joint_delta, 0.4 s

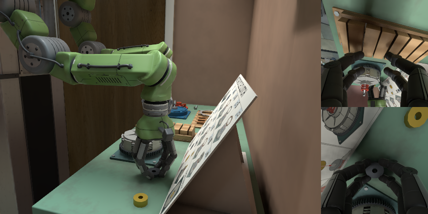R joints -7 6 22 64 143 112 -76, 514 -147 16, 0 0 -100, -69 -72 0, 13, tips 19 -13 146, 18 16 146, -18 16 146, -18 -15 146. L joints 8 -36 51 82 62 -112 -130, 400 132 82, 14 -42 -90, 95 32 0, 41, tips 19 28 147, 18 -29 146, -18 -28 146, -18 28 146. Torso joints 788. Base. Camera 727 -634 306, -37 90 -23, 92 39 2

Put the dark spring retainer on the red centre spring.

R500494511508491518491487t500506498i500491497m500491497r500508497 L500500500500500500500499t500501500i500501500m500499501r500500500
